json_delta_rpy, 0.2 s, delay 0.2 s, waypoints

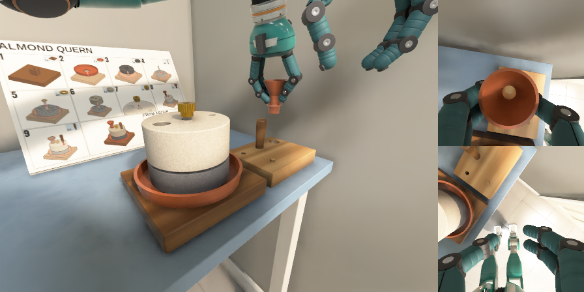R 455 -109 1020, 0 0 -100, -3 -100 0, 34, tips 0 -26 146, 12 24 146, -12 25 147. L 646 -54 952, 31 -22 -93, -57 -82 0, 16, tips 0 16 145, 12 -18 146, -12 -16 146. Base. Head 8 22. Camera 195 13 1004, 92 13 -37, 14 -99 0

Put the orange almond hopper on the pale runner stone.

{"right": {"position": {"x": 0.1, "y": 0.6, "z": 1.1}, "rotation": {"roll": 0.4, "pitch": -0.1, "yaw": 0.8}, "thumb": {"thumb_x": 0.0, "thumb_y": -0.7, "thumb_z": -0.3}, "index": {"index_x": 0.0, "index_y": -0.1, "index_z": -0.4}, "middle": {"middle_x": 0.0, "middle_y": 0.2, "middle_z": -0.5}}, "left": {"position": {"x": -69.1, "y": 62.2, "z": 37.2}, "rotation": {"roll": 0.4, "pitch": 0.0, "yaw": 13.3}, "grip": 0.01, "thumb": {"thumb_x": 0.0, "thumb_y": -8.0, "thumb_z": -3.0}, "index": {"index_x": 0.0, "index_y": 7.0, "index_z": -2.0}, "middle": {"middle_x": 0.0, "middle_y": 6.0, "middle_z": -2.0}}, "base": {"forward": -0.5, "left": 0.2, "turn_left": 0.0}}
